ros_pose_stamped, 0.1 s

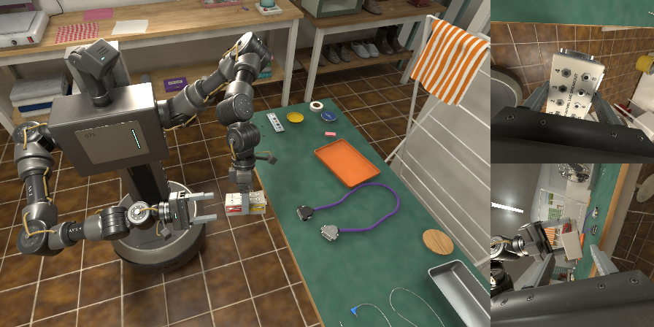R 509 284 126, 14 99 0, 41 -6 -91, 68. L 529 386 134, 40 -10 -91, 88 -24 41, 76. Camera 1002 245 859, -64 19 -74, 29 96 0
right_pose: {position: {x: 0.5095, y: 0.2842, z: 0.1257}, orientation: {x: -0.700, y: -0.101, z: -0.197, w: 0.679}}
right_gripper: {position: 0.0677}
left_pose: {position: {x: 0.5290, y: 0.3864, z: 0.1341}, orientation: {x: 0.777, y: 0.594, z: 0.132, w: 0.163}}
left_gripper: {position: 0.0764}

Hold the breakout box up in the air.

right_pose: {position: {x: 0.5106, y: 0.2944, z: 0.1259}, orientation: {x: -0.700, y: -0.101, z: -0.197, w: 0.679}}
left_pose: {position: {x: 0.5286, y: 0.3863, z: 0.1352}, orientation: {x: 0.777, y: 0.594, z: 0.132, w: 0.163}}
left_gripper: {position: 0.0664}
